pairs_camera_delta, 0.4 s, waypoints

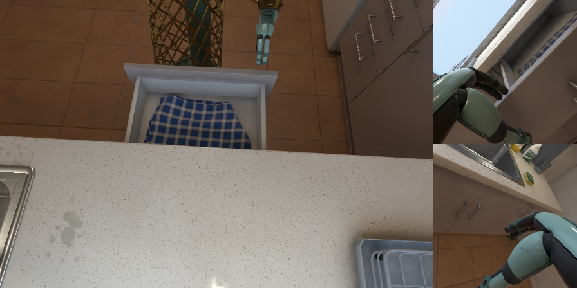R -462 -391 573, -1 33 94, -74 63 -23, 81, tips 13 -10 103, 18 89 104, 3 90 105. L 126 -263 724, -3 63 77, 5 -77 63, 60, tips 13 -3 105, 17 -75 105, 3 -76 105. Camera 1457, 1 -34 -94

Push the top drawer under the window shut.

R: position x=-1 y=+0 z=+0 rotation rx=+0.0 ry=+0.0 rz=+0.1 | L: position x=-1 y=+32 z=+62 rotation rx=-0.3 ry=+0.2 rz=+0.0 thumb thumb_x=+0 thumb_y=+0 thumb_z=+0 index index_x=+0 index_y=+0 index_z=+0 middle middle_x=+0 middle_y=+0 middle_z=+0
